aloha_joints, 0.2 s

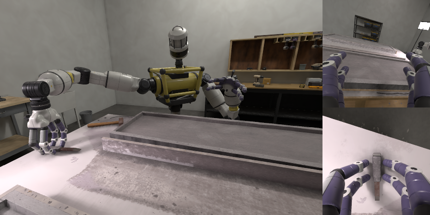R joints 26 107 -35 78 -73 86 8, 411 -1055 24, 0 0 -100, -87 49 0, 45, tips 29 -36 235, 29 35 234, -29 35 235, -29 -35 234. L joints 33 17 -12 142 -126 73 -71, 605 55 267, 57 -82 -7, -79 -57 22, 202, tips 29 117 235, 29 -117 234, -29 -117 234, -29 117 234. Torso joints 552. Camera 1395 -816 488, -87 40 -30, 43 90 -3
[0.579, 0.298, -0.216, 2.470, -2.195, 1.270, -1.239, 1.00, 0.029, 0.117, 0.235, 0.029, -0.117, 0.234, -0.029, -0.117, 0.234, -0.029, 0.117, 0.234, 0.462, 1.876, -0.614, 1.357, -1.274, 1.503, 0.135, 0.23, 0.029, -0.036, 0.235, 0.029, 0.035, 0.234, -0.029, 0.035, 0.235, -0.029, -0.035, 0.234, 0.552]

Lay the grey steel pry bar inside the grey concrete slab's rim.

[0.581, 0.297, -0.217, 2.470, -2.196, 1.271, -1.238, 1.00, 0.029, 0.117, 0.235, 0.029, -0.117, 0.234, -0.029, -0.117, 0.234, -0.029, 0.117, 0.234, 0.461, 1.876, -0.615, 1.359, -1.276, 1.501, 0.137, 0.18, 0.029, -0.031, 0.234, 0.029, 0.031, 0.234, -0.029, 0.031, 0.234, -0.029, -0.031, 0.234, 0.552]
